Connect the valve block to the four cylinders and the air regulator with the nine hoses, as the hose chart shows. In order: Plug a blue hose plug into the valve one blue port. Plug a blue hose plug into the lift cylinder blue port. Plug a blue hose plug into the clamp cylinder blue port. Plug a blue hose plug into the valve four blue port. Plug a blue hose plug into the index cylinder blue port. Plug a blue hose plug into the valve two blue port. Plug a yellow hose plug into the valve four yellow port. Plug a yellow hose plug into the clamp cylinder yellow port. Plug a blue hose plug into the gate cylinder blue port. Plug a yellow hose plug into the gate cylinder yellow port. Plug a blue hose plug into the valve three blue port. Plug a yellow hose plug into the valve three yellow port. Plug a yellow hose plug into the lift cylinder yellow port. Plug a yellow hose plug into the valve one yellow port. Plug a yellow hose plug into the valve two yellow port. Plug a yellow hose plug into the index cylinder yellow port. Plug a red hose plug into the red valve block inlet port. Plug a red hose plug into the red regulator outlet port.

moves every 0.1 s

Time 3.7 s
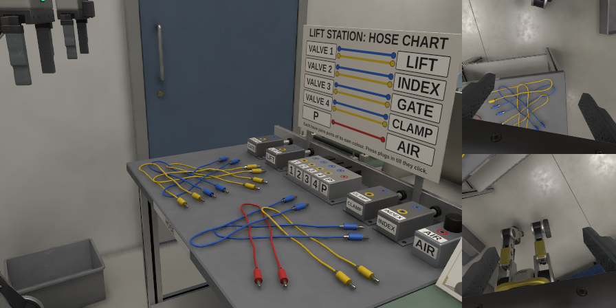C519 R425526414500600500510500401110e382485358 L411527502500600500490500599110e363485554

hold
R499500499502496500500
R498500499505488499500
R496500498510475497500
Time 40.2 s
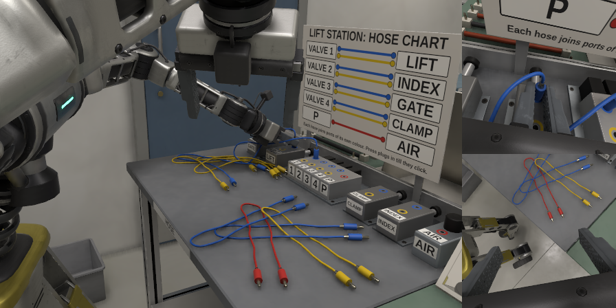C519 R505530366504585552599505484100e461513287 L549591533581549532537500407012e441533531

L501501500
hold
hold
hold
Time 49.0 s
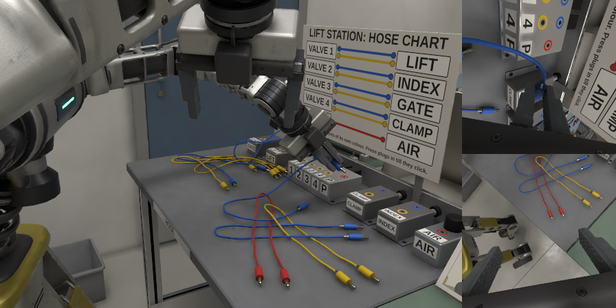C519 R505530366504585552599505484100e461513287 L562582462569571514570430514012e476527505

L526498494535539497500e507490488
L526498494537538497500e507487486
L526497493538537496500
L526498493538536495500
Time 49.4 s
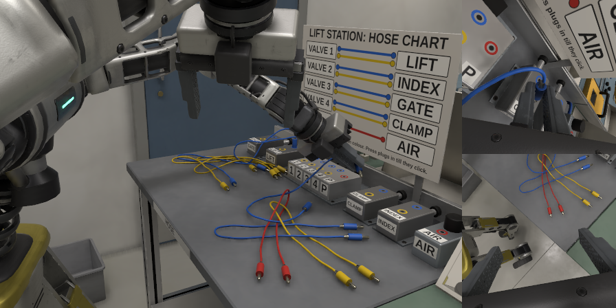C519 R505530366504585552599505484100e461513287 L574581459578562508553440440012e479523499

L525498494538533495500
L523498494537530494500
L520498495532525494500e506503489
L516500496525519495500e505509493
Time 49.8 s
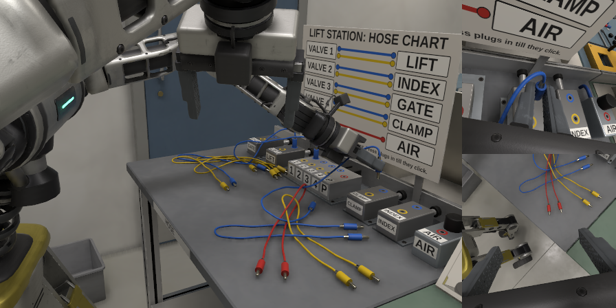C519 R505530366504585552599505484100e461513287 L584580457585552502514481403012e482522493

L511503498517512497500e503510496
L506505498510507498500e503511498
L502506499504503499500
L501507500
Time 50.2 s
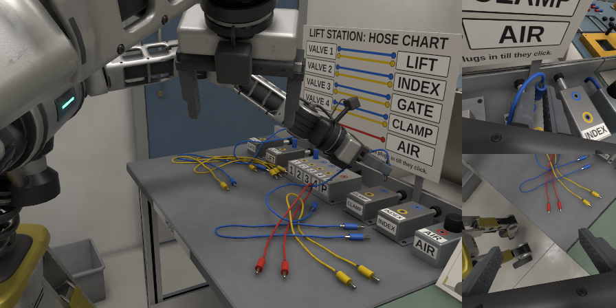C519 R505530366504585552599505484100e461513287 L587582456587549500501498400012e483526491

L500508500500500500500
L500507500
L500505500
L500504500
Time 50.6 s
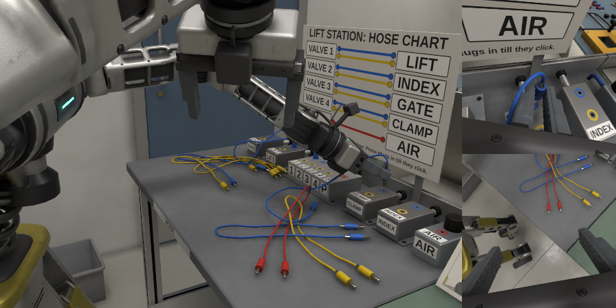C519 R505530366504585552599505484100e461513287 L587585456587549500501499400012e484528491

hold
hold
hold
hold
L500501501501500499500
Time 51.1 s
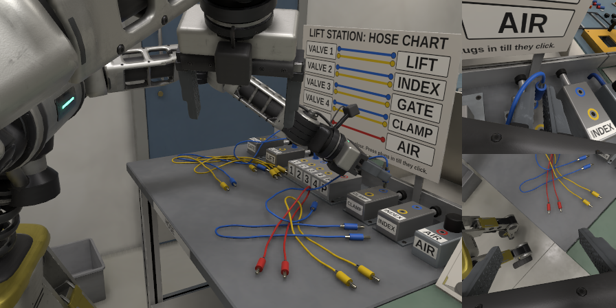C519 R505530366504585552599505484100e461513287 L587586456587549500501498400012e484529491

L500503502502500499500
L500506502
L500506501
L500506500
